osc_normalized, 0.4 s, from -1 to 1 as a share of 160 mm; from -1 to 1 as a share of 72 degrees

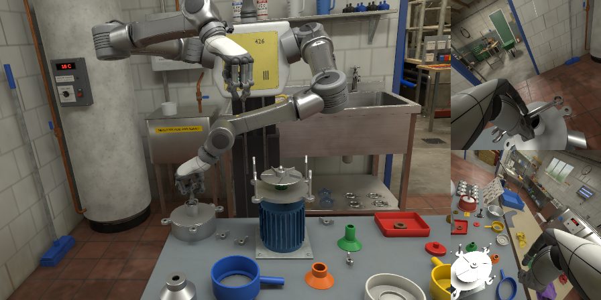R 653 -14 462, 0 0 -100, 71 71 0, 2, tips 16 36 132, 18 62 133, 7 47 77, -11 43 69. L 517 -193 132, -17 -2 -98, -15 99 0, 0, tips 18 -39 122, 19 -61 124, 7 -48 71, -11 -45 63. Base. Camera 1456 42 602, -94 -12 -32, -10 99 -7

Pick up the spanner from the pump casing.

[0.000, 0.002, 0.000, 0.000, 0.000, 0.000, 0.74, -0.004, -0.059, 0.015, -0.007, 0.077, 0.016, 0.001, -0.001, 0.026, 0.000, 0.000, 0.016, 0.082, 0.332, 0.460, -0.001, 0.002, -0.052, 1.00, 0.000, -0.016, -0.005, 0.006, 0.016, -0.008, 0.000, 0.000, -0.011, 0.000, -0.006, -0.012, 0.000, 0.000, 0.000]
